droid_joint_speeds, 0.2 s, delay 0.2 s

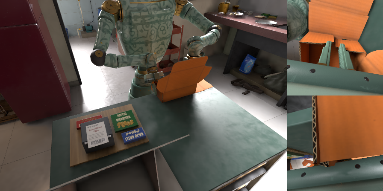R joints 56 32 -91 115 40 -103 121, 460 -112 852, 67 -5 -74, 3 100 -4, 17. L joints 66 30 -76 102 100 -114 14, 443 116 889, 3 1 -100, 100 -3 3, 19. Torso joints 350. Base. Camera 1114 -472 1412, -73 30 -61, 39 92 -2

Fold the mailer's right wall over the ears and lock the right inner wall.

[0.02, -0.21, 0.15, -0.01, 0.49, -0.73, -0.03, 0.58, 0.00, 0.02, 0.00, 0.03, 0.00, 0.00, 0.01, 0.82, 0.000, 0.000, 0.000, 0.00]
